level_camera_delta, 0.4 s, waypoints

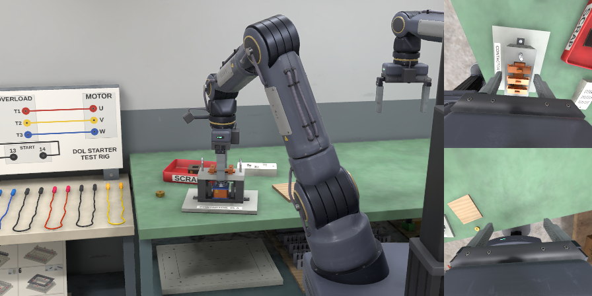R 488 339 1524, 0 100 0, 100 0 3, 110. L 2 487 1423, 0 100 0, 7 0 100, 69. Base. Camera 577, 0 29 96, 100 0 0

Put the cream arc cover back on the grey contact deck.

R500500500500500500500 L504456508500500500500
